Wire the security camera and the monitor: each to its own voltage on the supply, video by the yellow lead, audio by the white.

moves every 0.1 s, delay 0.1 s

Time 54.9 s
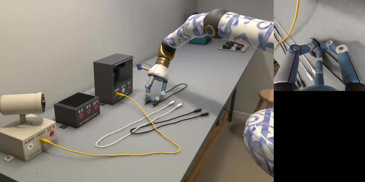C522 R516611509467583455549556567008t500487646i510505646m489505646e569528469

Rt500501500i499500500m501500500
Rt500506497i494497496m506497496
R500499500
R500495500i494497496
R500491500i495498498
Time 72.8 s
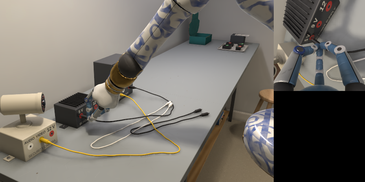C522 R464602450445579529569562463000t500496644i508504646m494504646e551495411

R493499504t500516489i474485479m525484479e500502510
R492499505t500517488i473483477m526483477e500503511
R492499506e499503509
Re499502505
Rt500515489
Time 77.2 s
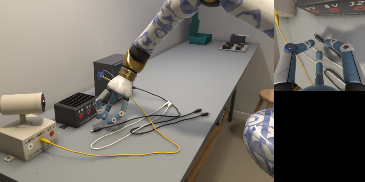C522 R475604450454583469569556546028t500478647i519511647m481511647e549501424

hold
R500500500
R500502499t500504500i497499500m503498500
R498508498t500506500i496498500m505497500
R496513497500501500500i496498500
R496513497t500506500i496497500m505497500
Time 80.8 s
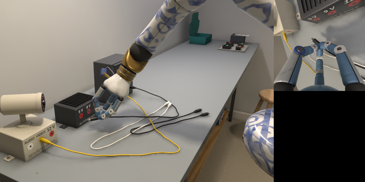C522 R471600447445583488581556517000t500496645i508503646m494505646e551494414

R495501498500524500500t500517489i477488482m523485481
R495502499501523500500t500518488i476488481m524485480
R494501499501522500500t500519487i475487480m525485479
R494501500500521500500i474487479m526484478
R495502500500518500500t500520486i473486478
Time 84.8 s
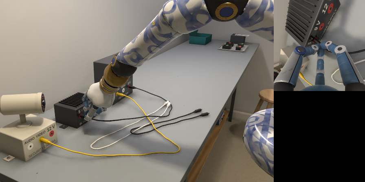C522 R461602451448579533566561457000t500498644i509505646m495507646e546505390

R502501499
hold
R501500500
hold
Ri473486478
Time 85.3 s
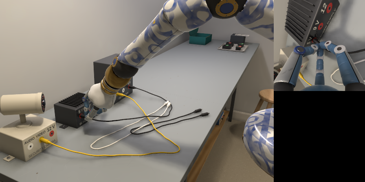C522 R462602451448578533566562457000t500497645i509503646m495505646e546504391

Rt500510492i481491485m517488485
Rt500494499i497500496m500497496
Rt500483502i509507500m488505501
Rt500483502i510509501m486506501
Rm488507503
Rt500495501
hold
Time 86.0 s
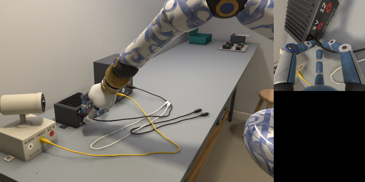C522 R462602451448579533566562457023t500479646i517510646m483509646e546504391

R501498500
R505493498
R511486496
R522477497
R533471499500501500500
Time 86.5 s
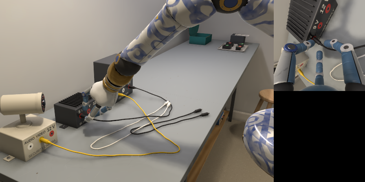C522 R463600450448578533566562457027t500478647i519511646m481511647e548500390

R542471505500507499500
R546476512499513499500
R545483515499519498500
R540490518499525498500
R535493518499528498500
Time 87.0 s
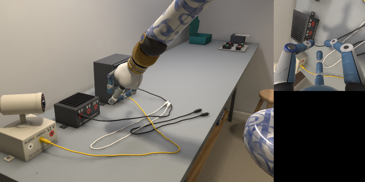C522 R484586453452579539559562448027t500478647i519511646m481511647e560486383

R533496520499528499500
R533499523499528499500
R532502523500528498500
R531505523500528498500
R530507525499528499500
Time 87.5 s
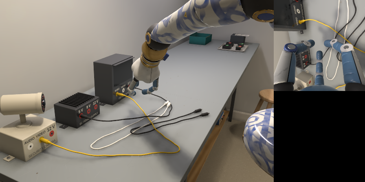C522 R506584466482581555524558422027t500478647i519511646m481511647e555505365

R528510526498528499500
R528513526498527499500
R529518528499524500500
R530524531499521500500
R526527528499514500500
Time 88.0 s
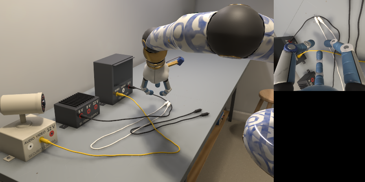C522 R521590478509583555486556418027t500478647i519511646m481511647e545521373

R519527522500506500500
R512522514
R505515508
R502508504
hold
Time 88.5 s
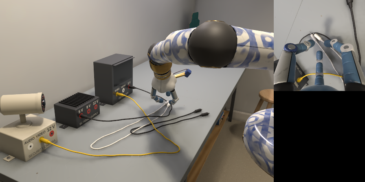C522 R532604491519583552472555422027t500478647i519511646m481511647e540529383

hold
hold
R500507502t500505500i496497500m505497500
R501514505500499500500
R501514507t500505500
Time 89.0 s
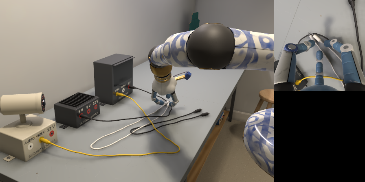C522 R532607492519583552472555422024t500480647i517510646m483510647e540530384

R502510506t500505500i496497500m505497500
R502507504t500505500i496498500m505497500
R501504502t500505500i496498500m505497500
R500502501t500505500i496498500m505497500
Rt500505500i496498500m505497500
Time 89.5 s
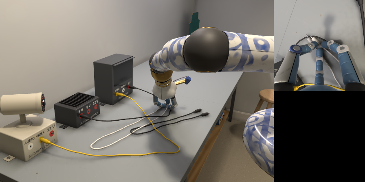C522 R533611494518583552473555421010t500487647i512507647m489507647e539532387

Rt500505500i496498500m505497500
Rt500500499i500500499m506497499
Rt500507497i493496497m508495496
Rt500508496i491495495m509495494
hold
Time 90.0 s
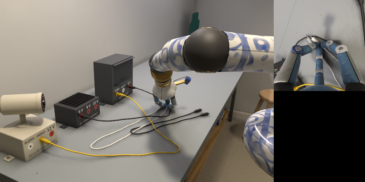C522 R533611494518583552473555421002t500491647i510505647m494503647e539532387

R500500500
R500496501
R500491501
R501486500t500507497i492496496m509494495
R500483500t500508496i491495495m510494494
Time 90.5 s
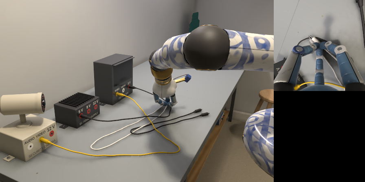C522 R533609494518583552473555421000t500493646i508504646m495504646e539531387

R500485500i490494494m511493493
R500490500t500509495i489494493m512492492
R500494500t500510495i488493493m513492492
Rt500511494i487493491m514491490
Ri486492491m515491490
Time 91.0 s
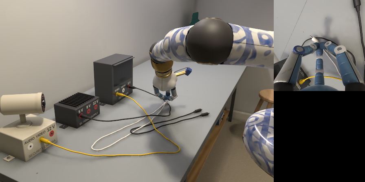C522 R533603494518583552473555421000t500494646i508504646m495504647e540528386

Rt500512493i485492490m516490488
R500499500t500513493i484491490m517489488
R496494502500499500500t500513492i483491488m518489487
R492490504500496500500t500514492i482490488m519488486
R489490506500490500500t500515491i481490486m520488485
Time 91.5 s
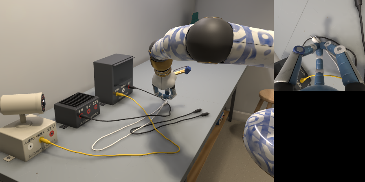C522 R532601495517583553474555421000t500494646i507504646m495503647e540527386

R486491507500484500500i480489486m521488484
R486494507500480500500
R488496507500478500500t500516490i479489485m522487483
R489498506500478500500t500518489i477488483m524486481
R489499506500478500500t500519488i476487482m525485480
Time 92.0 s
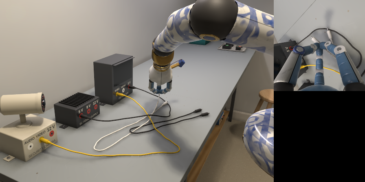C522 R524598499499583555502555417000t500494646i507504646m495503647e542515391

R489500506500477500500i476487481m525485479e513463529
R490500506500478501500t500520487i475486480m526484478e515465534
R489500506500478501500t500520486i474486478m527484476e517468538
R489500507500478500500t500521486i473485478m528483476
R489501507499477500500
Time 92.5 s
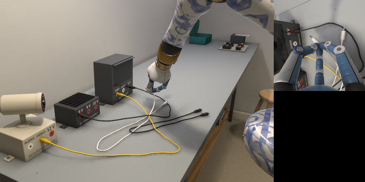C522 R518598501478583551533555424000t500495646i507504646m495503647e549497407

R488501507499477500500
R488501507500477501500
R488502507500477501500
R487503508500478500500
R485504509499480500500
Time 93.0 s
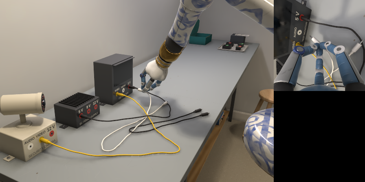C522 R510599505459583537562555445000t500495645i507503646m495503647e552495421

R483505510499485501500
R481506510500491501500
R484505508500496500500
R489503506
R495502503
